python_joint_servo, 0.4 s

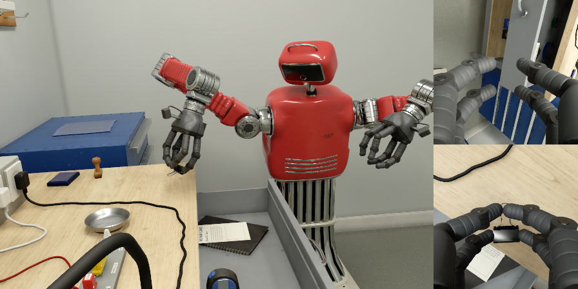R joints 8 128 19 105 -80 80 -8, 546 -498 226, 26 -38 -89, -82 -57 0, 0, tips 18 -10 143, 18 5 141, -18 22 146, -18 -21 146. L joints 133 48 -98 110 -55 48 -21, 559 39 210, 16 -73 -67, 14 -65 74, 22, tips 18 19 147, 18 -19 147, -18 -19 146, -18 19 146. Torso joints 165. Camera 1552 -436 562, -96 5 -27, 7 100 -5
right.servo_j([0.139, 2.236, 0.324, 1.829, -1.394, 1.401, -0.140])
right.gripper.move(0.000)
right.move_thumb(0.018, -0.010, 0.143)
right.move_index(0.018, 0.005, 0.141)
right.move_middle(-0.018, 0.022, 0.146)
right.move_ring(-0.018, -0.021, 0.146)
left.servo_j([2.326, 0.832, -1.709, 1.919, -0.966, 0.843, -0.375])
left.gripper.move(0.022)
left.move_thumb(0.018, 0.019, 0.147)
left.move_index(0.018, -0.019, 0.147)
left.move_middle(-0.018, -0.019, 0.146)
left.move_ring(-0.018, 0.019, 0.146)
torso.move(0.165)

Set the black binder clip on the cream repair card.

right.servo_j([0.087, 2.301, 0.459, 1.982, -1.343, 1.325, -0.118])
right.move_middle(-0.018, 0.005, 0.141)
right.move_ring(-0.018, -0.004, 0.141)
left.servo_j([2.327, 0.832, -1.708, 1.919, -0.966, 0.843, -0.374])
left.move_middle(-0.018, -0.018, 0.146)
